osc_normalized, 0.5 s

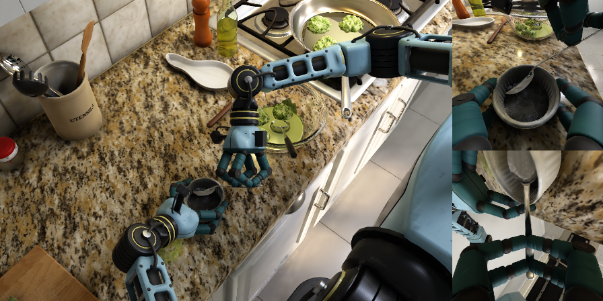R 363 66 93, -53 63 -57, -23 -75 -62, 0, tips 19 -6 109, 19 5 109, -19 9 108, -19 -5 108. L 435 113 29, 10 -84 -53, -99 -12 0, 81, tips 19 47 131, 19 -50 131, -19 -48 131, -19 45 131. Camera 119 394 825, 38 -43 -82, -75 -66 0

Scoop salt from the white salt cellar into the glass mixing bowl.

[0.000, 0.000, 0.000, 0.000, 0.000, 0.000, 1.00, 0.000, 0.000, 0.000, 0.000, 0.000, 0.000, 0.000, 0.000, 0.000, 0.000, 0.000, 0.000, 0.000, 0.000, 0.000, 0.000, 0.000, 0.000, -0.18, 0.000, 0.000, 0.000, 0.000, 0.000, 0.000, 0.000, 0.000, 0.000, 0.000, 0.000, 0.000]
